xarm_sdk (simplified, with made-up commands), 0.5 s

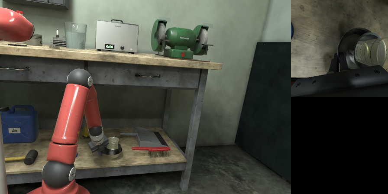R 500 28 283, 43 3 -90, 71 -62 32, 5. Camera -518 -433 948, 95 20 -25, 22 -97 9
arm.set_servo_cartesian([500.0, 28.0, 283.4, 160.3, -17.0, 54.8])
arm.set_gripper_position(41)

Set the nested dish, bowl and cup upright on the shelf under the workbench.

arm.set_servo_cartesian([499.8, 27.1, 273.9, 159.4, -17.1, 55.1])
arm.set_gripper_position(2)
